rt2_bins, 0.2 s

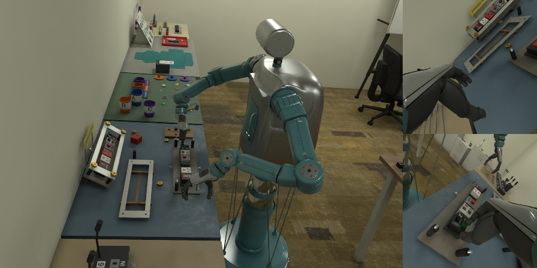R 422 -152 70, -1 0 -100, 2 100 0, 11, tips 15 28 125, 15 65 125, 6 43 74. L 380 359 122, 0 0 -100, -100 1 0, 73, tips 15 -3 124, 21 -91 126, 4 -91 125. Base. Camera 528 1459 1023, -11 -87 -49, -99 7 9

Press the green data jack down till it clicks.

0 128 128 126 128 128 128 225 128 128 128 128 128 128 128 128 128 128 128 128 128 128 128 62 128 128 128 128 128 128 128 128 128 128 128 128
